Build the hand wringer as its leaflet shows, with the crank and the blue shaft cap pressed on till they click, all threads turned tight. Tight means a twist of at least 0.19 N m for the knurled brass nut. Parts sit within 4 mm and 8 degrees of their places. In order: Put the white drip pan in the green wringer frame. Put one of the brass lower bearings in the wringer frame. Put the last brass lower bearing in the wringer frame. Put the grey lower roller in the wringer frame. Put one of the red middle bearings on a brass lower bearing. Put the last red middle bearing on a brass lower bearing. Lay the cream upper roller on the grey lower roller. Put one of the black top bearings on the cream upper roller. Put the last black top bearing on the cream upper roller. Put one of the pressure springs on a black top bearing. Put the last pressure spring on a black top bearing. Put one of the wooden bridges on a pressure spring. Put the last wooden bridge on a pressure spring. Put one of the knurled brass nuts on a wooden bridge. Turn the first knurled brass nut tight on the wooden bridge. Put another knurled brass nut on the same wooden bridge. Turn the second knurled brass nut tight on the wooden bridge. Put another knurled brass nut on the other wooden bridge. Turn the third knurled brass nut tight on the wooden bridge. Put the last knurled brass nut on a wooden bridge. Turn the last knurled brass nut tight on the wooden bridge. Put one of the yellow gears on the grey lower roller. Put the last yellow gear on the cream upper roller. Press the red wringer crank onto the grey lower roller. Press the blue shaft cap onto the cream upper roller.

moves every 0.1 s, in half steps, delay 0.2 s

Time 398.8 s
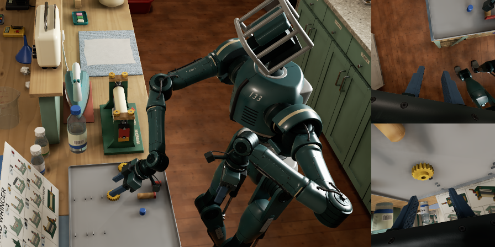C541 R470840551430571504494500400059e507776619 L557794506476597489517515597034e632761475

hold
R500506502
R499514506
R497526510
R497534512
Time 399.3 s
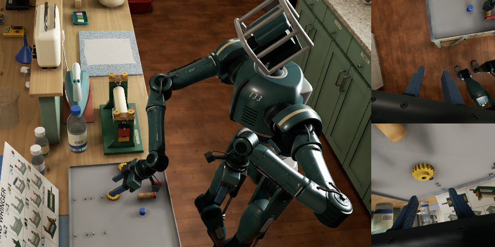C541 R470841551430571504494500400059e507776619 L557794506476597489517515597034e632761475

R497540512
R497540510
R498534504
R500526500
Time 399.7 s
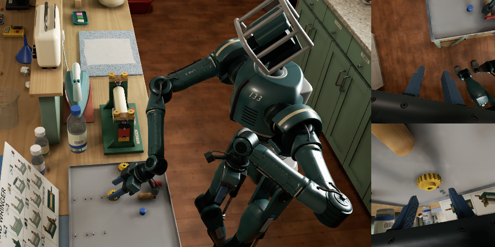C541 R470849554430571504494500400059e507780620 L557794506476597489517515597034e632761475

R500516500
R502508500
hold
R500502500
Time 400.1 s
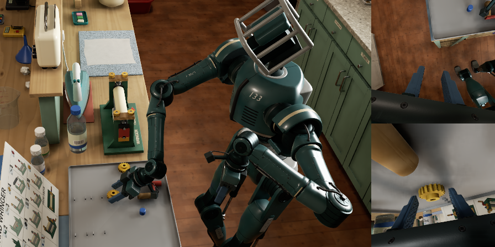C541 R469853554430571504494500400059e508783620 L557794506476597489517515597034e632761475

R500500500500502502472
R500500500
R500500500500500500500
hold
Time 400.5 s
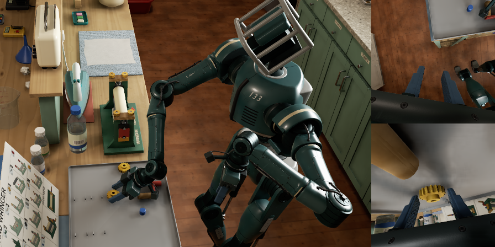C541 R470854554429570505493500400050e509783620 L557794506476597489517515597034e632761475

hold
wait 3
R500492500
R500480502
R499460508496500500500
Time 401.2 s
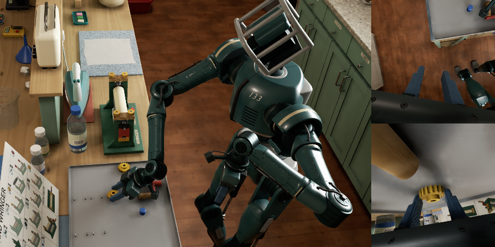C541 R470854554429571505494500400043e509783620 L557794506476597489517515597034e632761475

R498440520494502497500
R494424542488504495500
R492416562483506492500
R491416575477506492500
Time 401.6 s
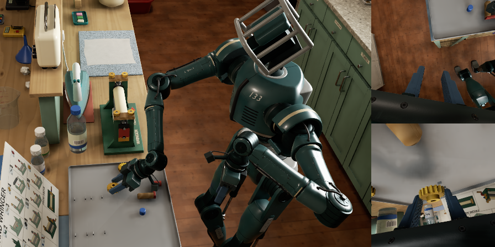C541 R469843557430571502493497400043e505778624 L557794506476597489517515597034e633761475

R490418583477508492500
R490418587475508490500
R490416587475508490500e494456624
R490416587475510490500
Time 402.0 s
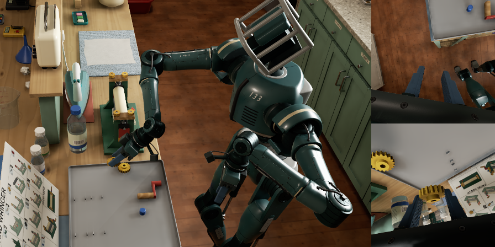C541 R468825574434575493488480403043e497768647 L557794506476597489517515597034e633761475

R492418586477510488500
R490418587477508488500
R490422589475508488500
R489436595475508488500e551484615
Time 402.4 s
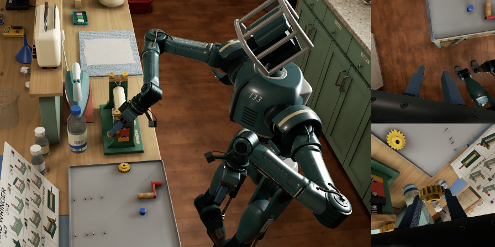C541 R466807592440578483479464409043e498761673 L557794506476597489517515597034e632762475

R488454603475508486500e562492614
R488474611477508486500 Le502494500
R487492617477508486500
R487500617477510486500
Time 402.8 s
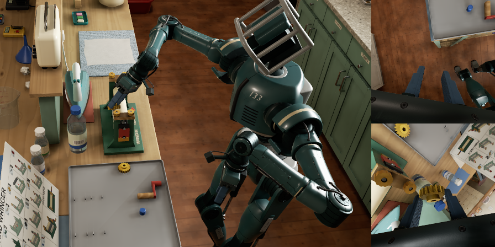C541 R464794614446579472470450419043e509758699 L557794506476597489517515597034e633761475

R487498619477510486500
R489500619477508486500
R487498619477508486500
R487500619479508484500
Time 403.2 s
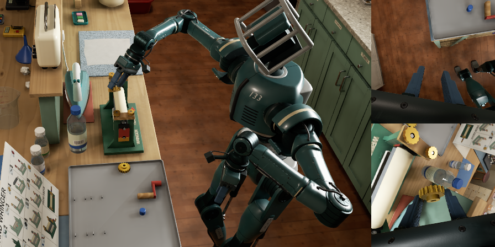C541 R461794639453579462459441430043e528761719 L557794506476597489517515597034e633761475

R487500621479508484500
R487500619479508484500e548506521
R487500619479508484500e533510513 Le498506498
R487500619479508484500
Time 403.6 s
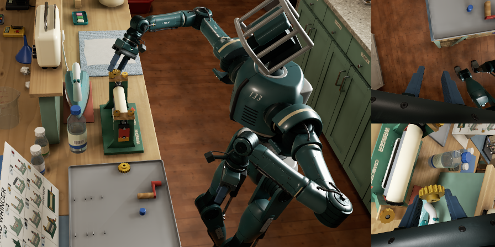C541 R459794665459577451448436443043e545761728 L557794506476597489517515597034e633761475

R489500615480508482500
R490514606480508482500
R492532590480508482500
R494564560482508480500
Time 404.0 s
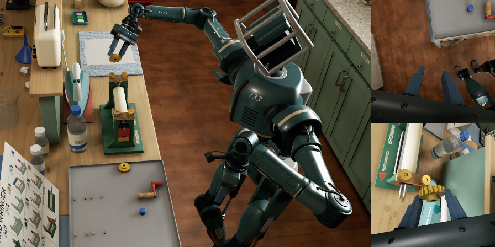C541 R456794691466573441436436457043e549762730 L557794506476597489517515597034e632762475

R497592532482508480500
R499610512482508480500
R500618502482508480500
R500616498484506482500e443512470
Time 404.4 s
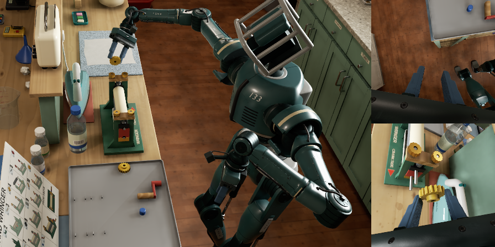C541 R455810702472568432425440471043e545762728 L557794506476597489517515597034e632762475

R500606498486506483500e437518466
R502582498489504487500e447524467
R500550498493502493500
R500524498496502496500
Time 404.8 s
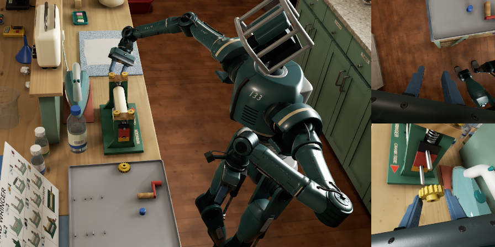C541 R456834702478563425416448481043e533765722 L557794506476597489517515597034e633761475

hold
hold
hold
hold
R502500498
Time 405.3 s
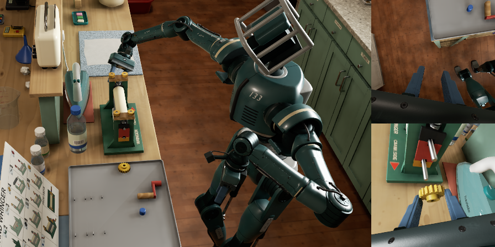C541 R456838701479561424415450483043e528769719 L557794506476597489517515597034e633761475

R505502494
R507504489500498500500
R507504485
R505502488
R505500492498500502500
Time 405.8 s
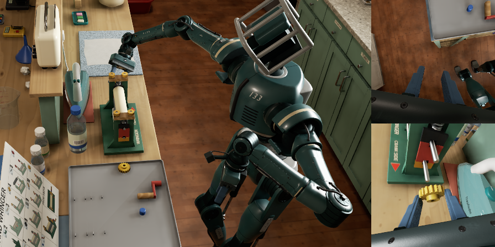C541 R457839700480561424415450483043e529768719 L557794506476597489517515597034e633761475

hold
R500500500500500500500
hold
hold
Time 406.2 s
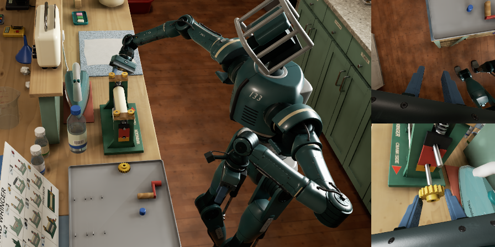C541 R458839698479560423416449483043e531768720 L557794506476597489517515597034e633761475

R500500498
R500500496
R501500494
R503500492
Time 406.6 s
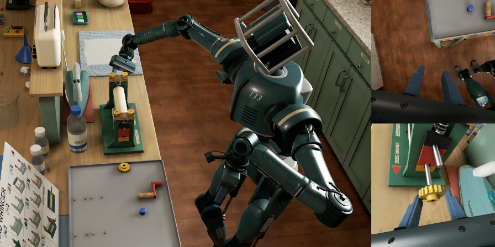C541 R458839698480561423415450483043e530768720 L557794506476597489517515597034e633761475

R503500490
R501500488
R501500488
R503500490
